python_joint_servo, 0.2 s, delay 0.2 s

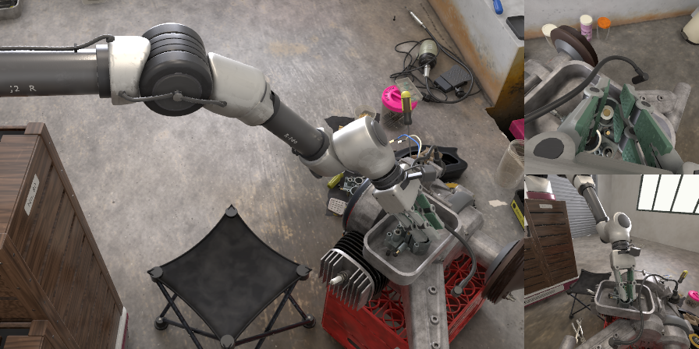R joints 78 91 50 -82 24 111, 334 -960 591, -28 -60 -75, -90 43 0, 18. Camera -320 -636 1564, 63 1 -77, 0 -100 -1
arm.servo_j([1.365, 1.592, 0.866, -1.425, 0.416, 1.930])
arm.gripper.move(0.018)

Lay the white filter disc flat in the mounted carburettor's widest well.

arm.servo_j([1.366, 1.592, 0.869, -1.452, 0.416, 1.957])
arm.gripper.move(0.033)
